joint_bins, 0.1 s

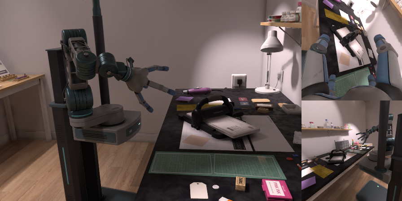R joints 114 -69 6 115 -83 31 53, 362 -104 264, 48 72 -50, 84 -55 1, 160, tips 0 -93 158, 93 0 158, 0 93 158, -93 0 158. Torso joints 470. Base. Camera 749 -1177 534, -35 90 -27, 93 35 -5

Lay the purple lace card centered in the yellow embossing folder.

128 128 128 128 128 128 128 255 128 128 128 128 128 128 128 128 128 128 128 128 128 138 128 137
